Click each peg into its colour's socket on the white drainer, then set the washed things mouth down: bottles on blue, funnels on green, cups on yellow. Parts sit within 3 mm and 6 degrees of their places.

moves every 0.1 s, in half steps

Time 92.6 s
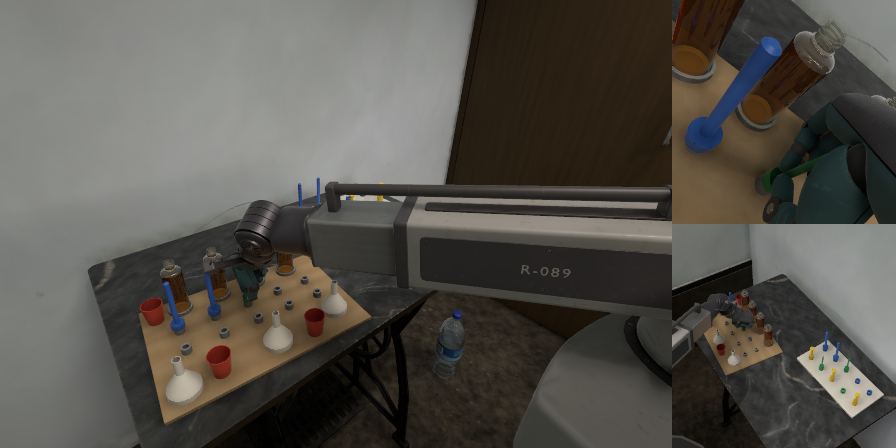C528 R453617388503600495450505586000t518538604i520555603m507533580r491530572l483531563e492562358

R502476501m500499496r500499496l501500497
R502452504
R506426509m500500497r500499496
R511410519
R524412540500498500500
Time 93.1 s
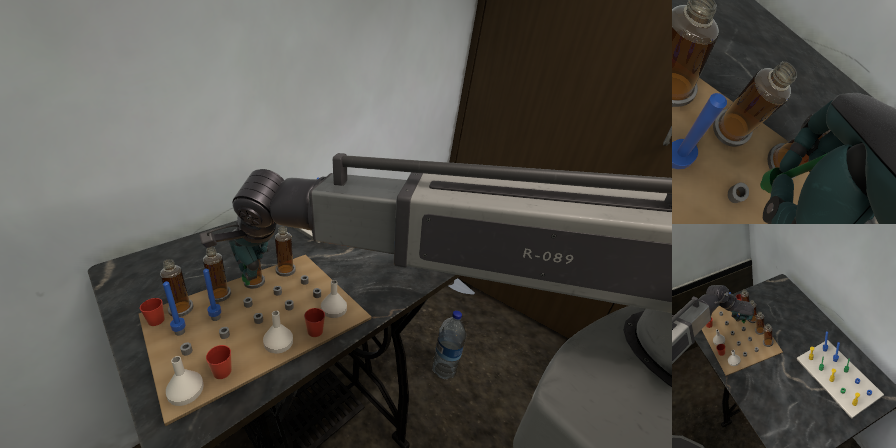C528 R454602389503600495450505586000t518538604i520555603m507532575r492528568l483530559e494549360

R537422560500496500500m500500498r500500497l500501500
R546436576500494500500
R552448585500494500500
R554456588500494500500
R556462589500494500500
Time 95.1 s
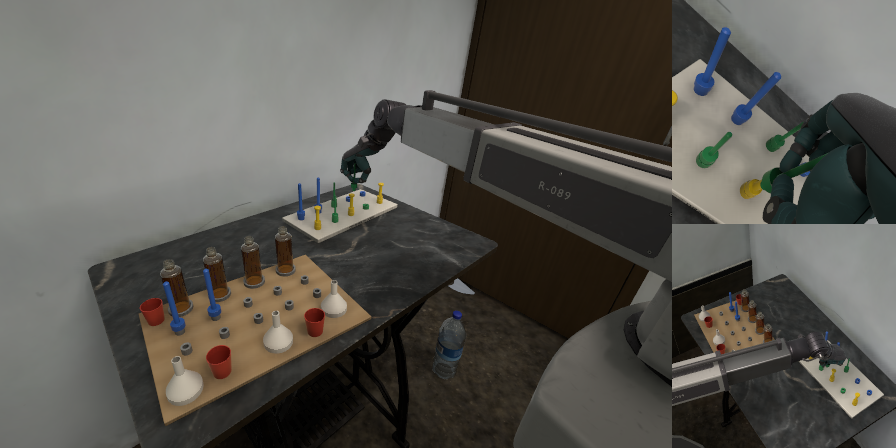C528 R514593485503600496432505573000t518538604i520555603m507532573r492528567l483531558e544542446

R550550581
R541558565503496499500
R530562549
R517556528
R508544513500500500500
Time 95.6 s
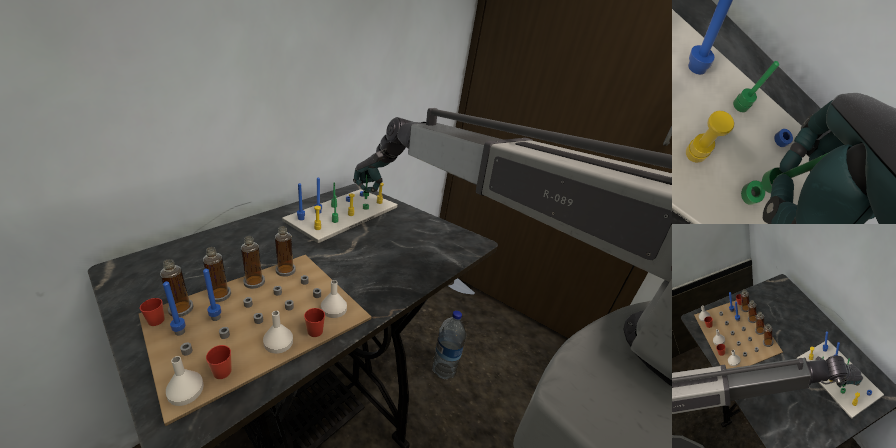C528 R524608500503600496430505571000t518538604i520555603m507532573r492528567l483531558e552554461

R502524504
hold
R500500500
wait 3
R500500500
R499500497
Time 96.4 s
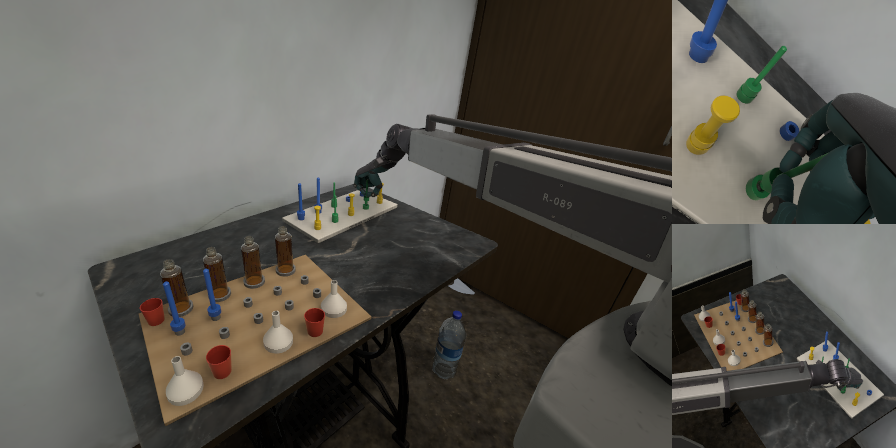C528 R524611501504600496430505571000t518538604i520555603m507532573r492528567l483531558e552557461

hold
hold
hold
R501500503502500501500
R502502504505500503500
R501504503
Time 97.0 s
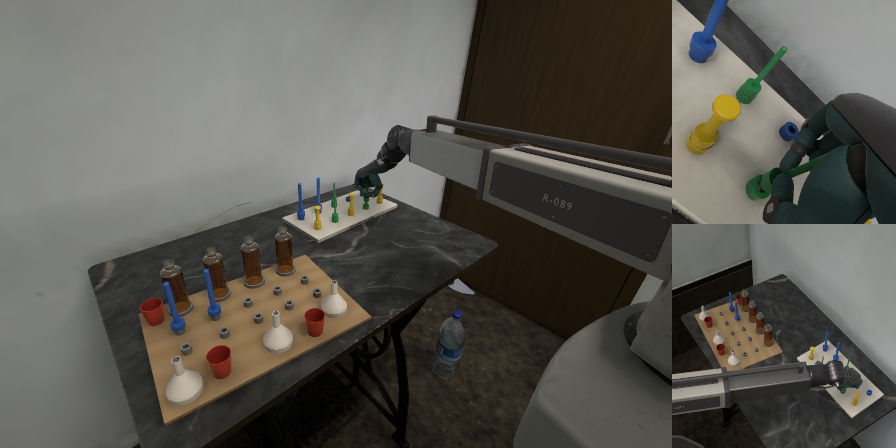C528 R524611501502600499430503571000t518538604i520555603m507532573r492528567l483531558e553558461

R499506502
R500510500
R502512501
R502512501
R500514500
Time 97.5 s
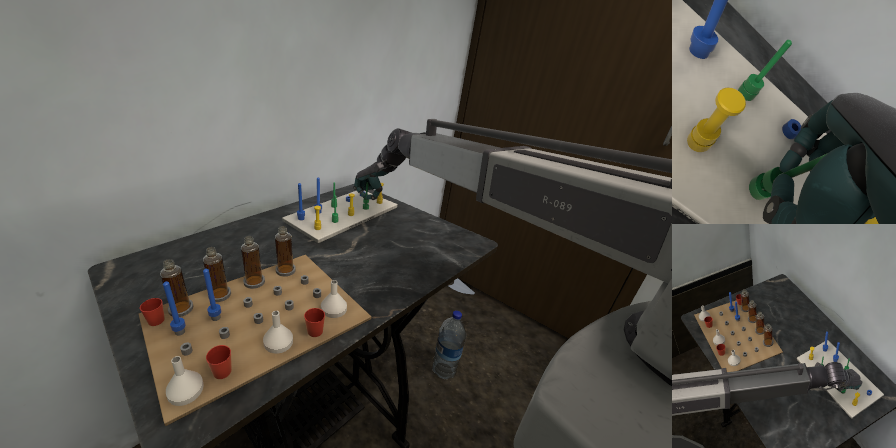C528 R524614501502600499430502571000t518539603i520554603m507532573r492528567l483531558e553560461

hold
Rt501503499r500501498
hold
hold
R501516503t502505498i501495497m500500499r500500497l501500500
R501524503m500500498
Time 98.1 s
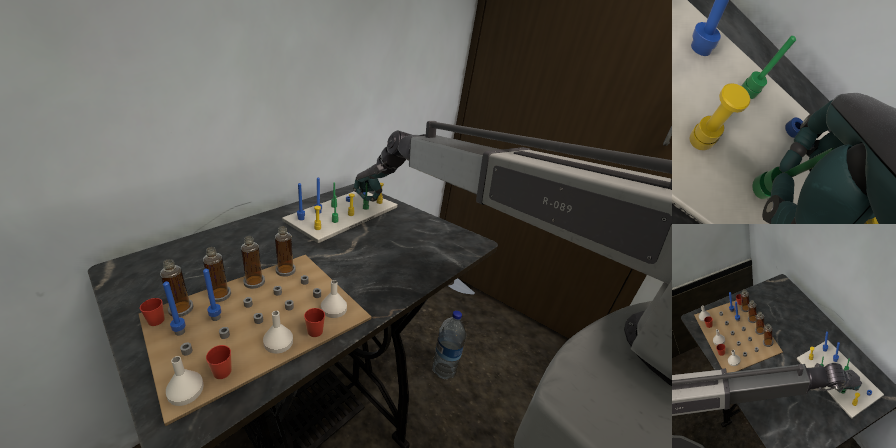C528 R524615501502600499430502571000t518539603i521554602m507532573r492529566l483531558e553561461

R502528501l501500499
R500530500i500495498m500500498
R499528502t500505499
Rt500504499i500496499
R499512502t500501500i500499500m500500501r500500499
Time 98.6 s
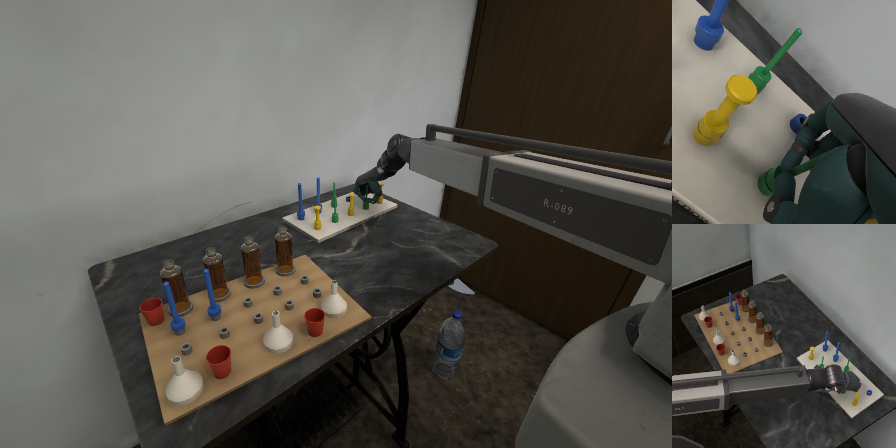C528 R524617501502600499430502571000t518539602i520554601m507532570r492529565l483531557e553563461

R501502503t500499500i501500500r500500501
R501496503
R499494502t500498500i500501500
R501492503r500500499
Rt501497501i500503501r500500499
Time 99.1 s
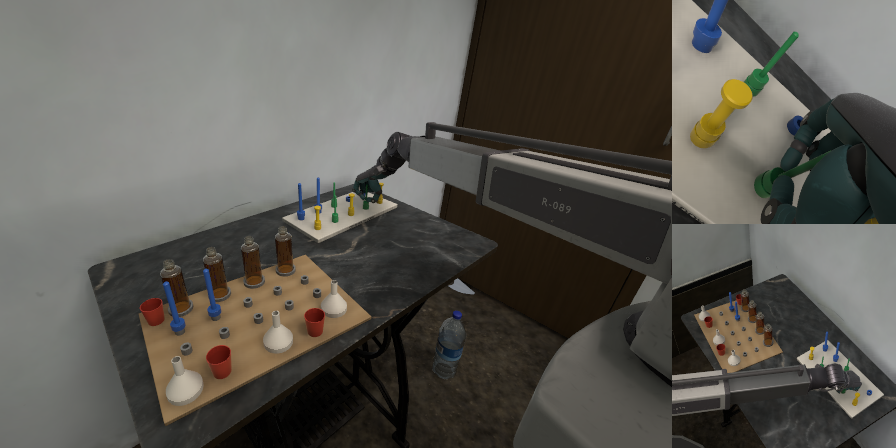C528 R524616501502600499430503571000t518537602i521556601m507532571r492529565l483531557e553562461

R502496501t500492500i499507502m500501505r500500503l500499503
Rt500492501i499507503m500502509l499500505
Rt500496501i498505502m500502511r499502509l499501510
Rt499501501m500503508
R500498500i499501501m500502506r499502506l500501505
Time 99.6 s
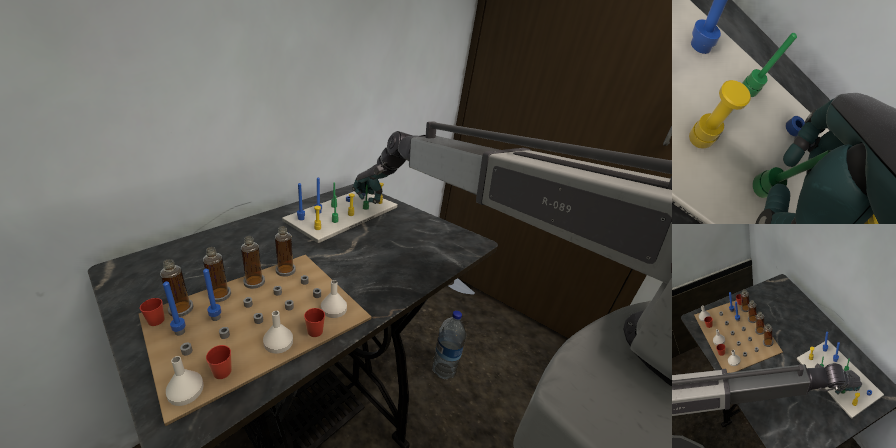C528 R524615501502600499430503571004t518531604i519564604m507535583r492530575l482532566e553561461

R502488501m500502504r500501503l500501502
R501472503t500499500i499502500r500501503l500501502
R502442501l500501502
R498416496l500500503
R481418471
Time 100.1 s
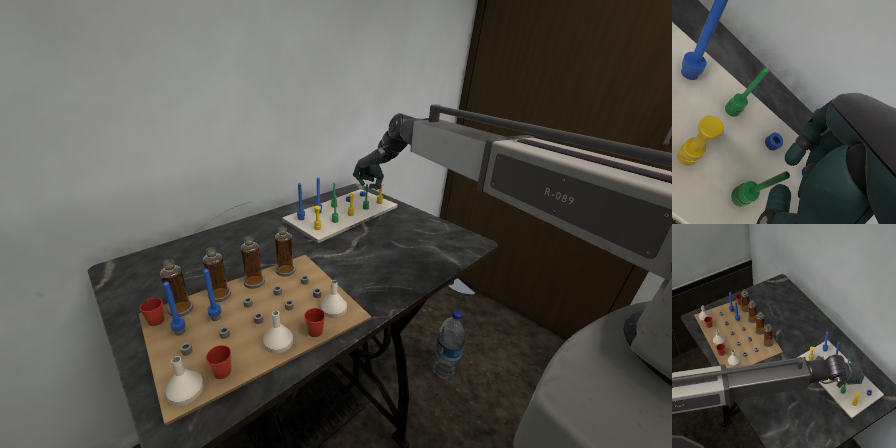C528 R524601500502600499430502571006t517530604i518566605m507537586r492532578l482532570e553551460

R462438444
R448464423498502499500
R439484414
R435494409
R438494409500502500500
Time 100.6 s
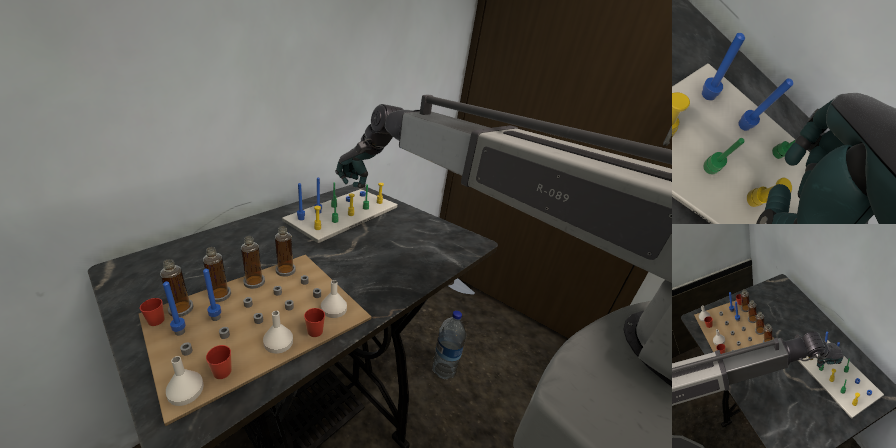C528 R509594478503600499430503572006t517530604i518566605m507537586r492532578l482532570e542543441

R438494409
R436492408497502501500
R437492411
R436494408
R438494409498502499500
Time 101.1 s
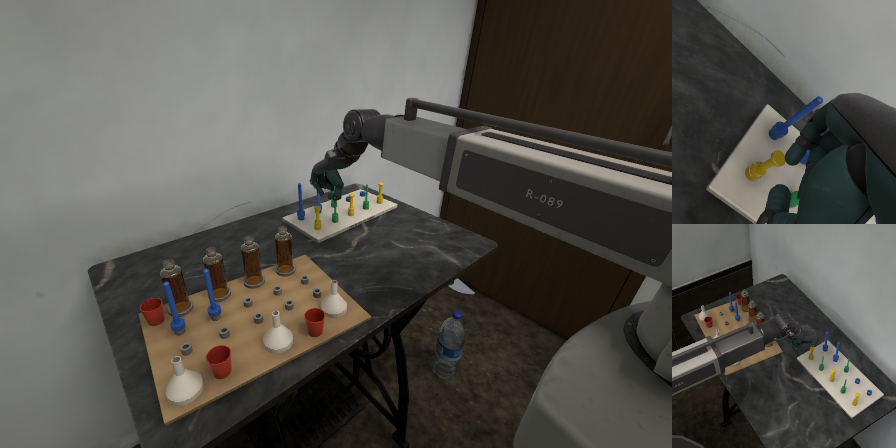C528 R491592453503600498432503573006t517530604i518566605m507537586r492532578l482532570e528541418

R437494411
R437494411499502502500
R438494409499502502500
R438492409
R437492411498502499500
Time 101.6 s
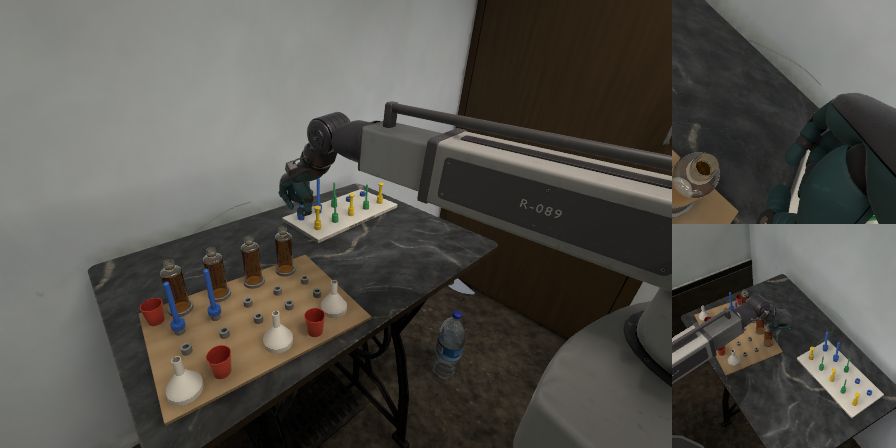C528 R474590428503600498433504574006t517530604i518566605m507537586r492532578l482532570e514540396

R437494411
R438496409
R439498410497502501500
R437500411
R435502409
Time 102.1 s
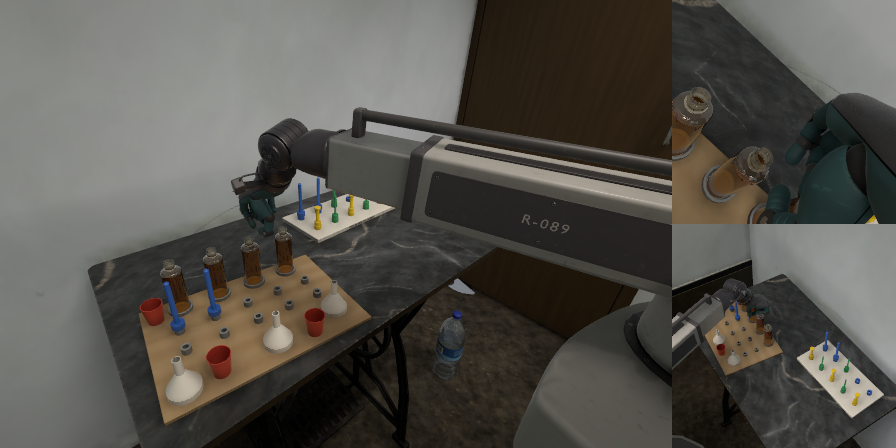C528 R456590403504600497435505575006t517530604i518566605m507537586r492532578l482532570e499539375

R437502411499502502500
R440504413
R443506419497502501500
R451510432
R464512450
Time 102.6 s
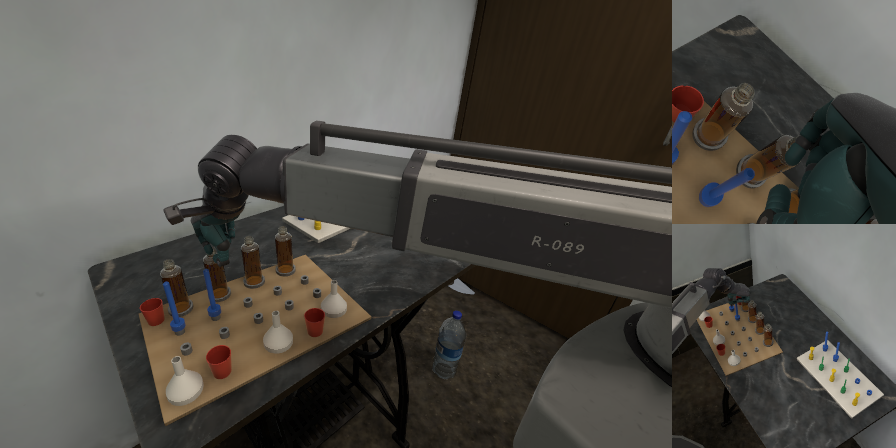C528 R441591381503600496436505577006t517530604i518566605m507537586r492532578l482532570e485540357

R482508474
R496502492
hold
R501500503500500500500
hold
hold
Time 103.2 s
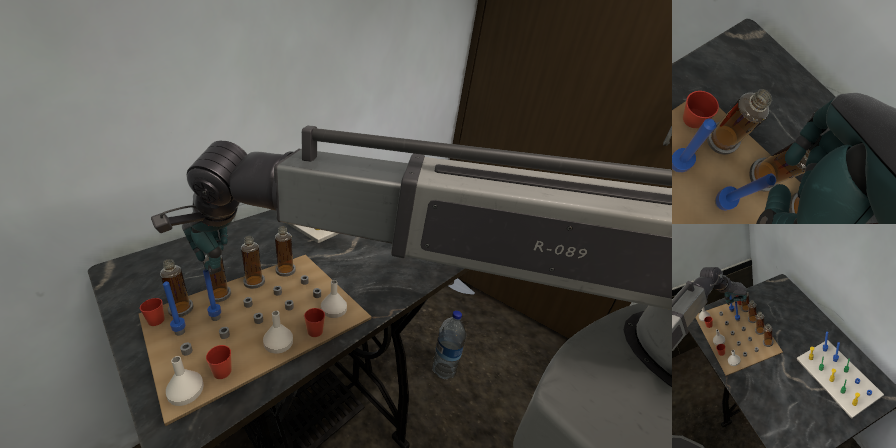C528 R439592378503600496436505577006t517530604i518566605m507537586r492532578l482532570e482541354

hold
hold
R502500504
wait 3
R501526503
R500554500
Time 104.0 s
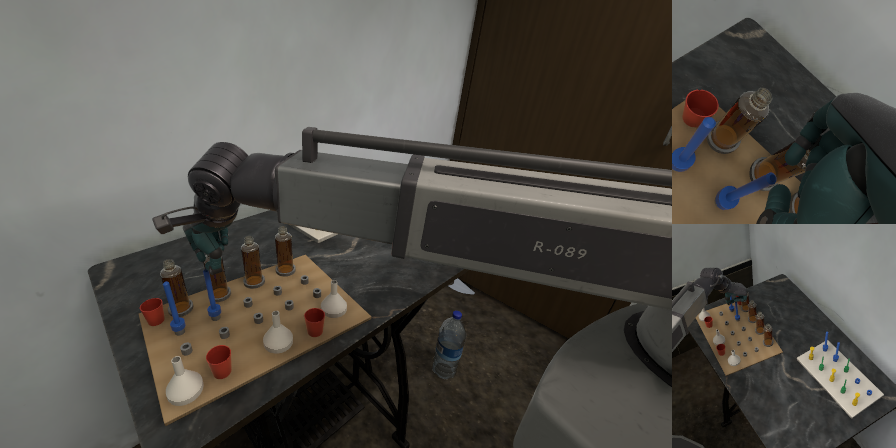C528 R439594379503600496436505577006t517530604i518566605m507537586r492532578l482532570e483543354

R500562500
R502558501
R502548501
R501540503
R499530502
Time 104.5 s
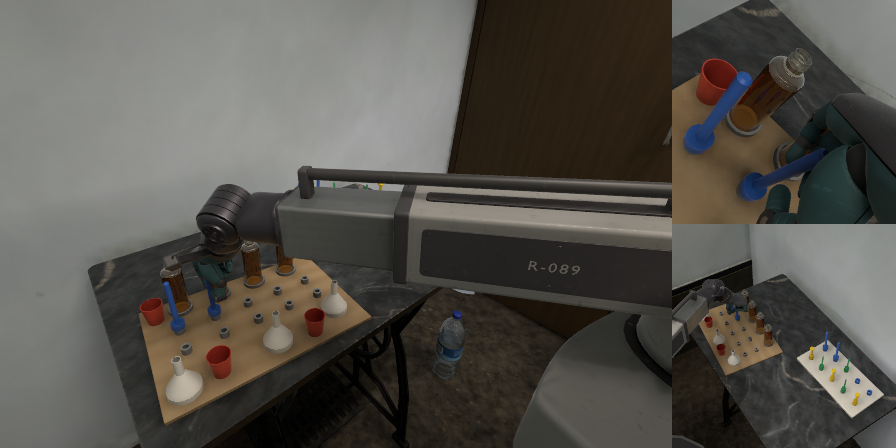C528 R439609378503600496436505576006t517530604i518566605m507537586r492532578l482532570e482555354

R497522501
R500512500
R502504501
hold
Rt500503500i500497500
Rt500505500i500496500
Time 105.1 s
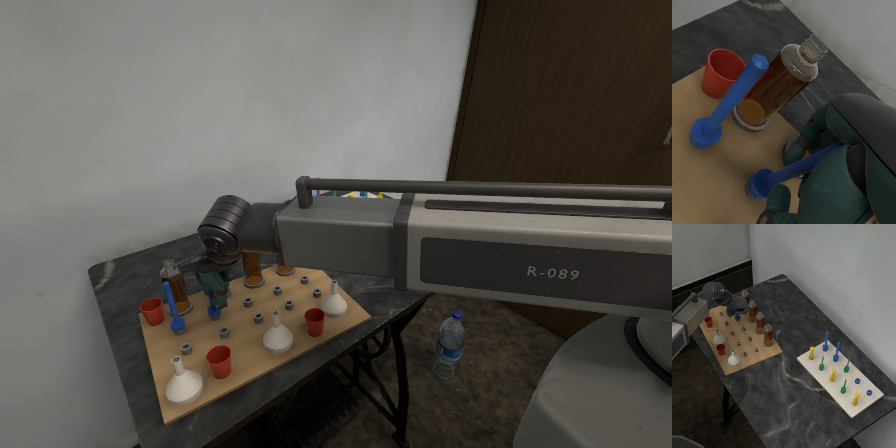C528 R439612378503600496436505577006t517531604i518565605m507537586r492532578l482532570e482558353

Ri500496500
Ri501495499
Ri501495499
Rt500501500i501495499
Rt500502500i500495499
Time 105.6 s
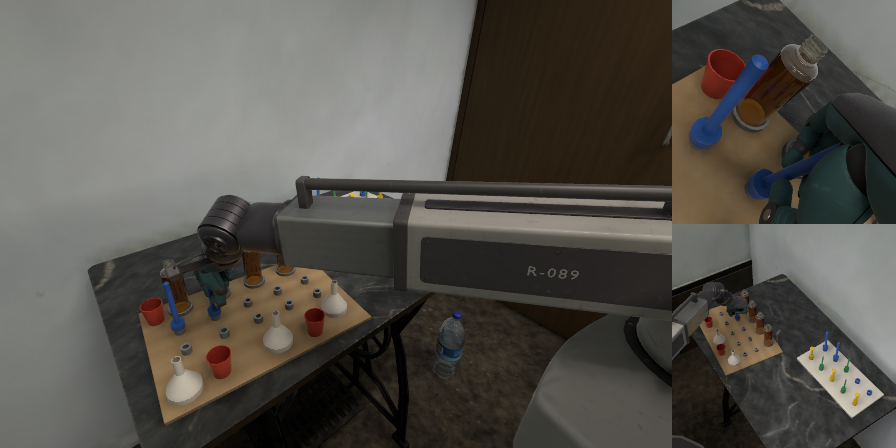C528 R439612378503600496436505577000t517535604i519558604m507537586r492532578l482532570e482558353

Rt500500499i500499499
Rt501502498i501498498m500499498r500499497l501500498
Rt501504497i501497497m500498496r500499496l502499496
Rm500498496r500499496
Rt500504499i501495498m500498496r500499496l501499496
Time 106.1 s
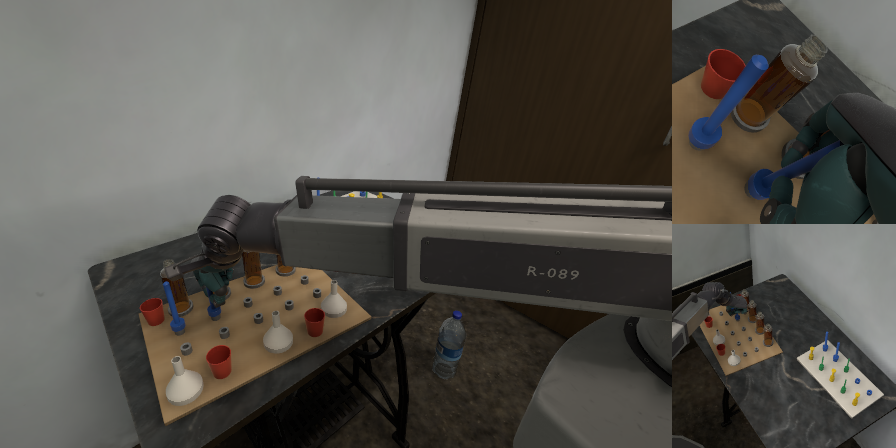C528 R439612378503600496436505577000t518537603i519557603m507535583r492531575l483531567e482558353

Rm500498496r500499496l501499496
Rm500499496r500499496l501499496
Rt500503498i500495497m500499496r500499496l501500496
R501488503m500499496r500499496l501500497
R501466503m500499496r500499496l501500497
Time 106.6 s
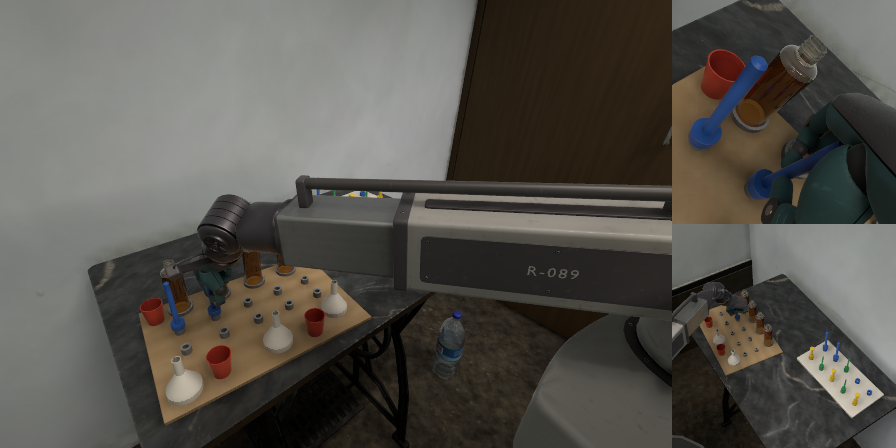C528 R439612378503600496436505577000t518537604i519557604m507533578r492529571l484530561e482557353

R504440508m500499496r500499496l500500498
R508420517m500499496r500499496l500500498
R519414536500502500500
R531422559500504500500m500500497r500500497l500501499
R538430573500504500500
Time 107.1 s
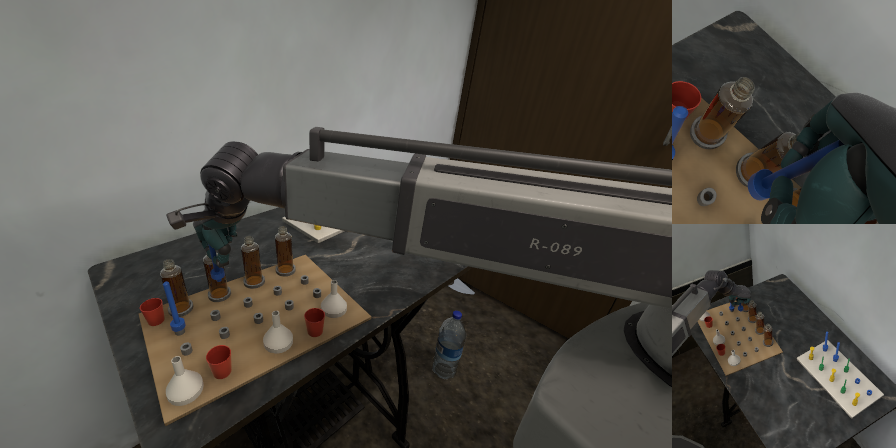C528 R443592386503600496437505577000t518537604i519557604m507532572r492528566l483530557e486541359

R541434580500504500500
R542440582500504500500r500501498
R546450587500504500500
R548470591500506500500
R550490595500506500500
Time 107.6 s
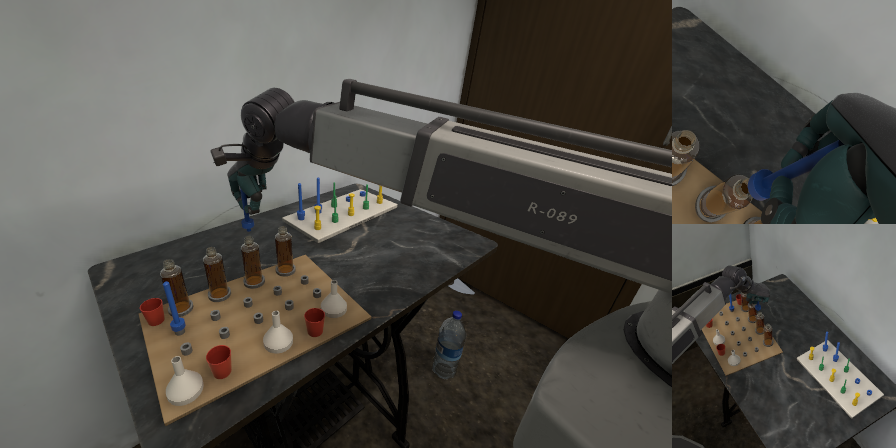C528 R455577408503600496440505580000t518537604i519557604m507532571r492529564l483531556e495529377

R551506598501506498500
R552510599501506498500
R552512599500506500500
R552512599500506500500
R551510598
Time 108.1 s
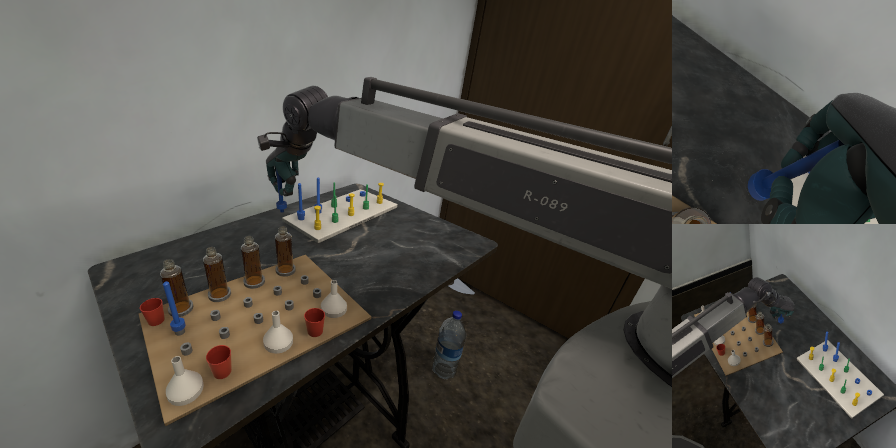C528 R469580434503600495445506583000t518537604i519557604m507532571r492529564l483531556e505531399

R551510598503504499500
R551510598503506499500
R552512596500506500500
R552512596500506500500
R552510599500506500500
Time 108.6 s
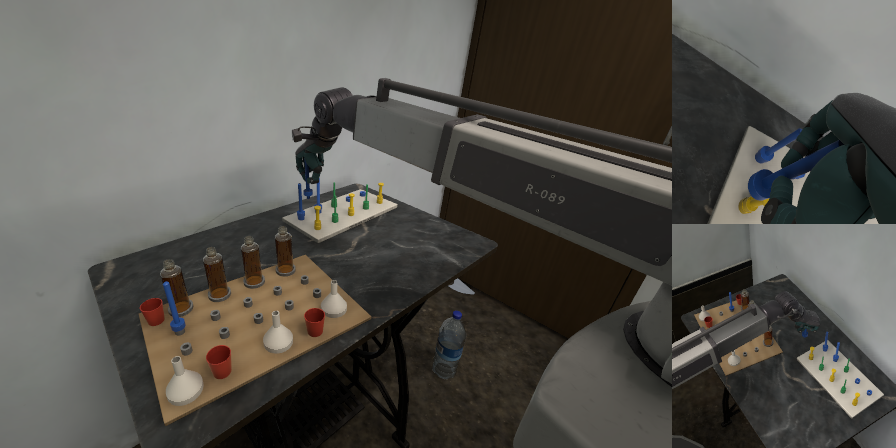C528 R482583460503600495448506585000t518537604i519557604m507532571r492529564l483531556e514533421

R552510599502506501500
R552510599503506499500
R552510596501506498500
R551512598500506500500
R552512596
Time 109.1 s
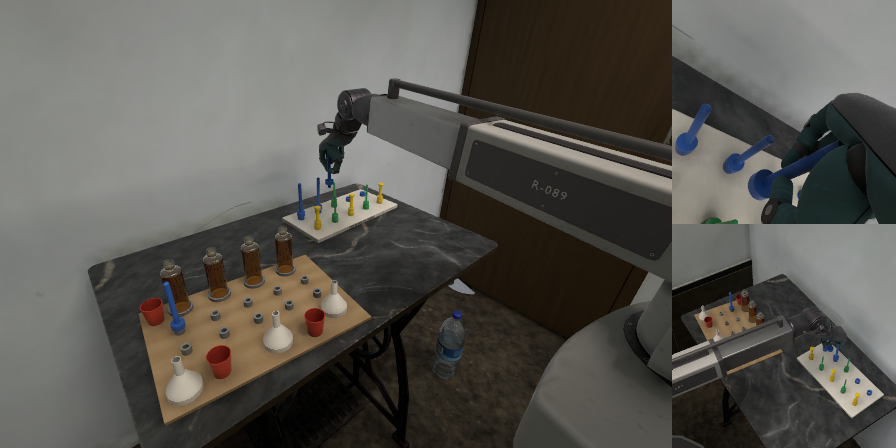C528 R496586487502600495453506588000t518537604i519557604m507532571r492529564l483531556e524535445

R552514596502504501500
R548524594503506499500
R544542586501506498500
R538556573500504500500
R530562556502504501500
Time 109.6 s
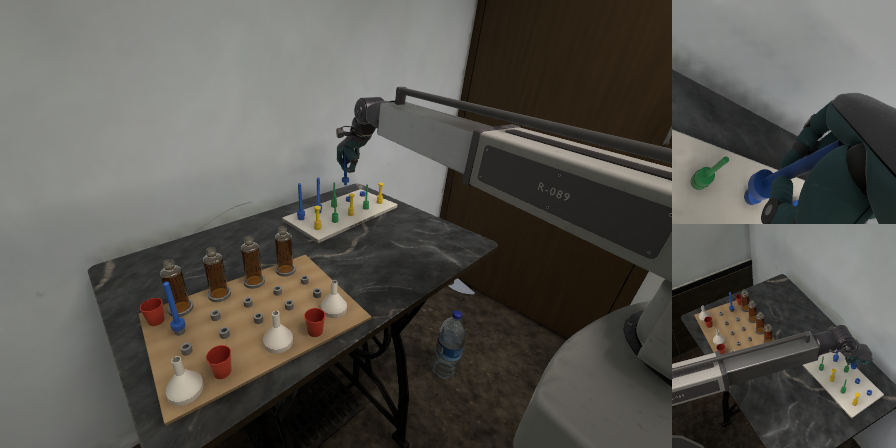C528 R508595510502600495457506590000t518537604i519557604m507532571r492529564l483531556e533543466

R522558539
R510550521
R504534508
hold
R502502501
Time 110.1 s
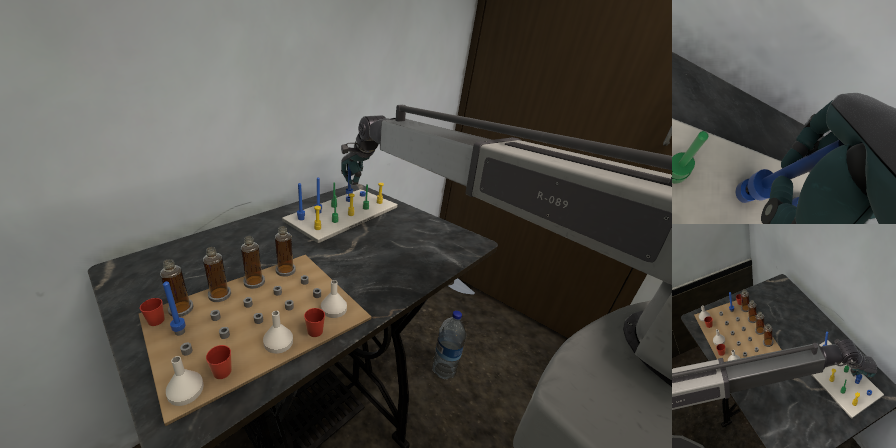C528 R512606516502600496458505590000t518537604i519557604m507532571r492529564l483531556e535553471

hold
hold
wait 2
R499498497
hold
hold
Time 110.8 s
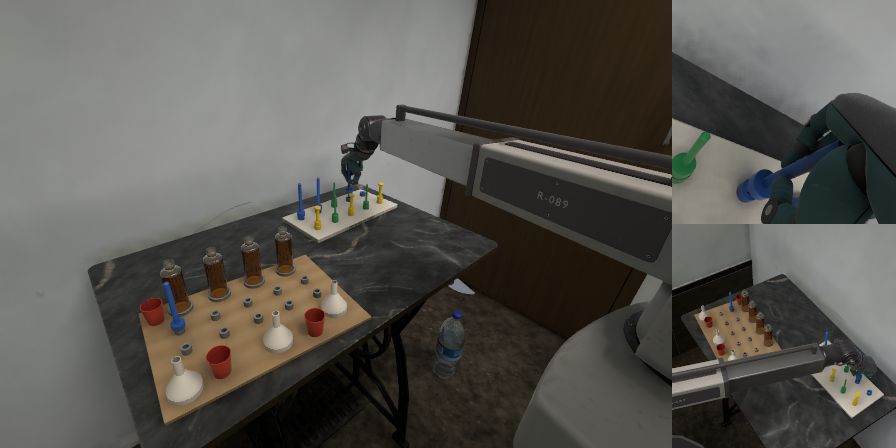C528 R511606515502600496458505590000t518537604i519557604m507532571r492529564l483531556e535553471

R502500501
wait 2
R501500503496500502500
R501502503492500504500
R501504503494500506500
R502506501
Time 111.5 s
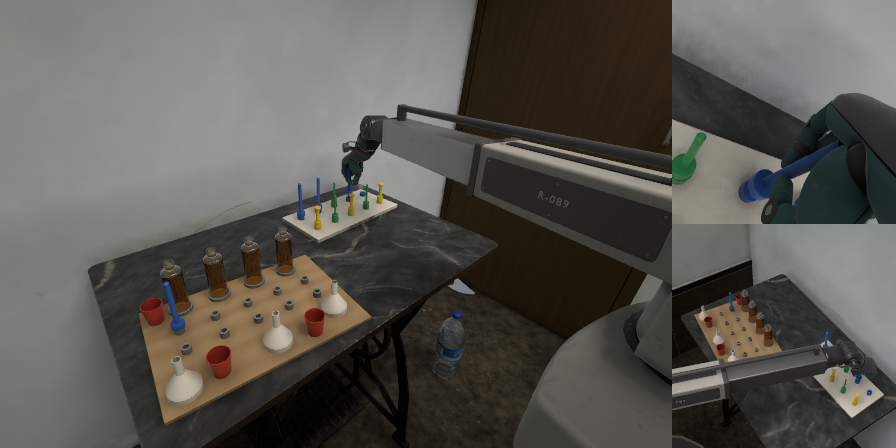C528 R511607516499600492458507590000t518537604i519557604m507532571r492529564l483531556e536553473

R502508501
R500510500
R500512500
R500512500
R502510501
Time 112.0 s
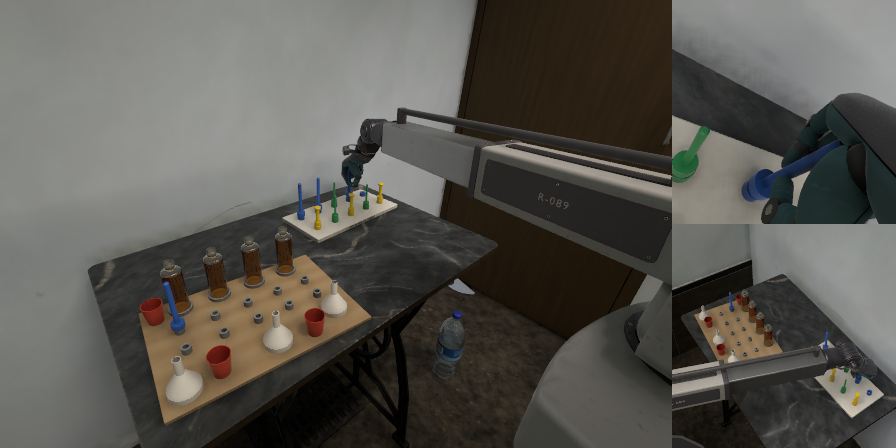C528 R511609516499600492458507590000t518537603i519557603m507532571r492529564l483531556e536555473

hold
hold
hold
R500510500t499504498i501493497
R500518500
R500522500
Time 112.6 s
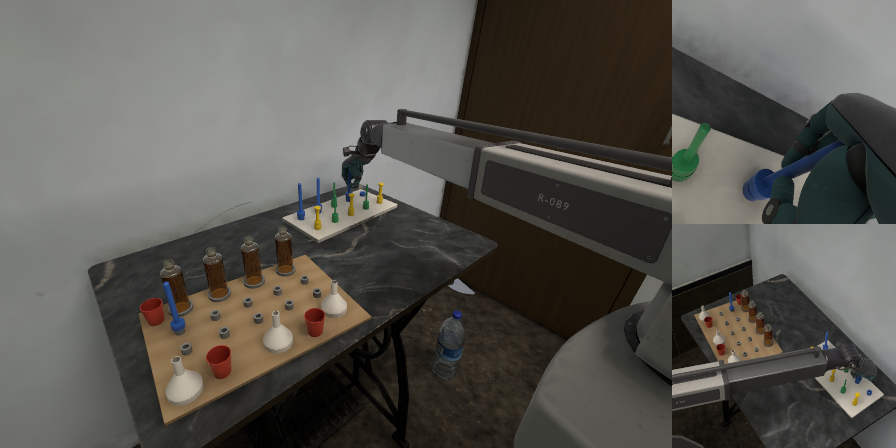C528 R512610516499600492458506590000t517538603i519557603m507532570r492529564l483531556e536556473

R500524500
R500526500
R500526500
hold
Rt501503499i501496499
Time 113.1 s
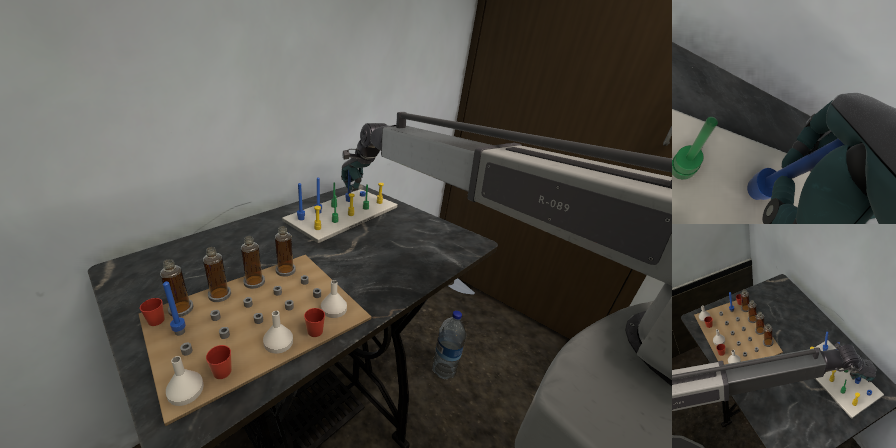C528 R511612516499600493458506590000t517537603i519556602m507532570r492529564l483531556e536558473

R502512501t500501500i500499500
R502502501t500499500i500500501r500500501
R502498501500500500500i500501501r500500501
R502494501t500499500r500500499
R502492501t500499499i500501500r500500499
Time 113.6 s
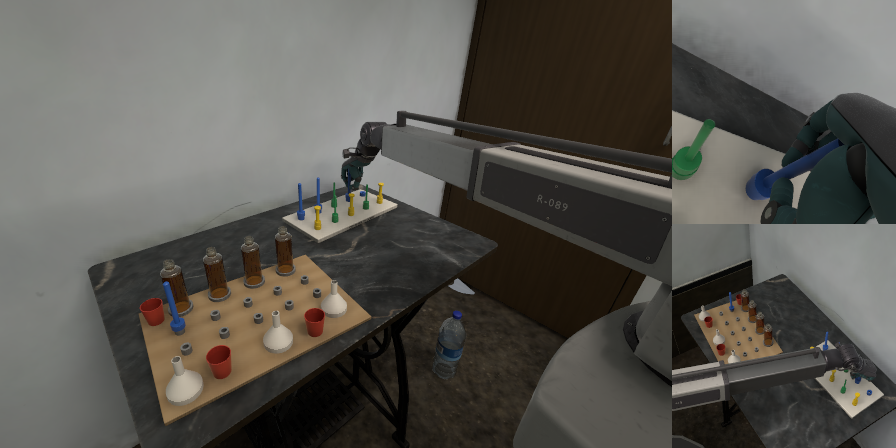C528 R511611516499600493458506590000t517536603i519558603m507532570r492529565l483531557e536557472

R503494502t500497499i499503500
Rt499493500i498507501m500501505r500500503l500499503
Rt500494501m500502509r499501507l500500504
Rt500497501m500501507r499501505l499501509
Rt501500501i500501501m500500507l500500507
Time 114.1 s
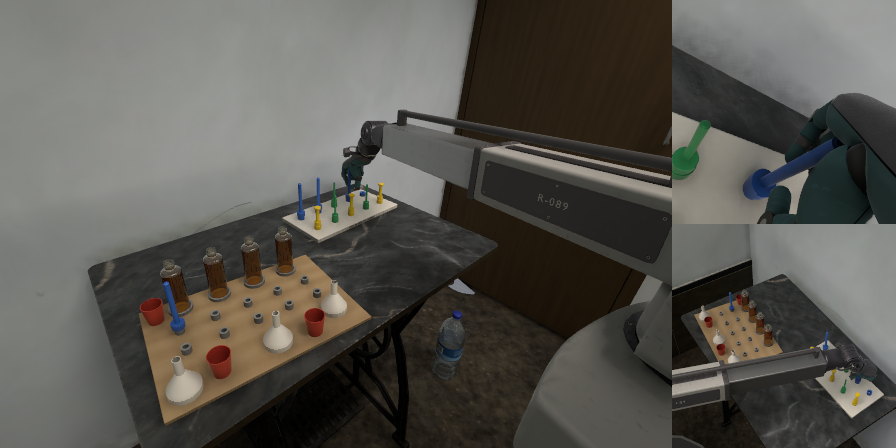C528 R512610516499600493458506590005t517529604i518565604m507533578r492530571l482531563e537556473

R500498500m499501506r500501503l500500504
R502488501r500501503l500501502
R503474502m500501503r500501503l500501502
R503456502m500501503r499501503l500501502
R502438501l500501502
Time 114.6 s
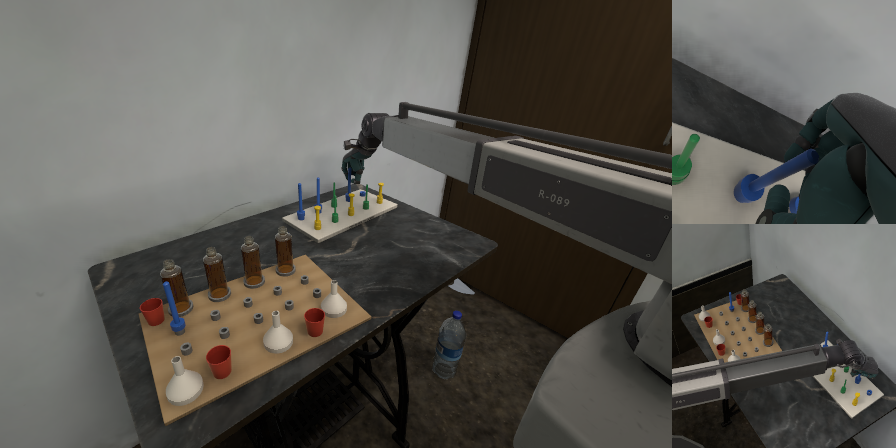C528 R512603516499600493458506590005t518530604i518565605m506534585r491531576l482532567e537552473

R502420501m500501502r500500502l500501502
R500414500m500502501r500500502l500501502
R500420500
R500434500m500501501l500500503
R502462501
